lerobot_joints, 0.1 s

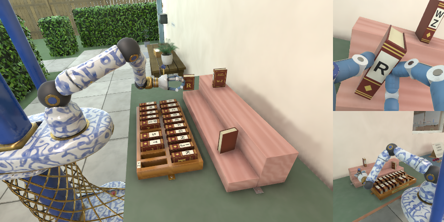R joints -11 64 40 105 31 -94 65, 634 275 1006, 99 -11 -4, -11 -97 -23, 17, tips 0 -27 146, 7 10 142, -7 10 141. Torso joints 579. Base. Camera 430 -666 1430, 8 83 -55, 99 -14 -7
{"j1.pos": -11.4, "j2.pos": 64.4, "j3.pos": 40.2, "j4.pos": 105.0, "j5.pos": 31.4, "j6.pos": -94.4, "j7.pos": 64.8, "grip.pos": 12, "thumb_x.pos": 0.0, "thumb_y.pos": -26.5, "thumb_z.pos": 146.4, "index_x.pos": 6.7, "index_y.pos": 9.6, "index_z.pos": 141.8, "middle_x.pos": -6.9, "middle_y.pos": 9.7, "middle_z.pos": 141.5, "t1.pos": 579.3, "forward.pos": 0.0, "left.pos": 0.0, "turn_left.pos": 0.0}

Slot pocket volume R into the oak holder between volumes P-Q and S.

{"j1.pos": 1.5, "j2.pos": 52.6, "j3.pos": 42.7, "j4.pos": 124.6, "j5.pos": 24.4, "j6.pos": -84.3, "j7.pos": 71.5, "grip.pos": 2, "thumb_x.pos": 0.0, "thumb_y.pos": -1.6, "thumb_z.pos": 134.9, "index_x.pos": 5.2, "index_y.pos": -8.3, "index_z.pos": 135.8, "middle_x.pos": -6.4, "middle_y.pos": -8.2, "middle_z.pos": 136.5, "t1.pos": 579.4, "forward.pos": -0.1, "left.pos": 0.0, "turn_left.pos": 0.0}
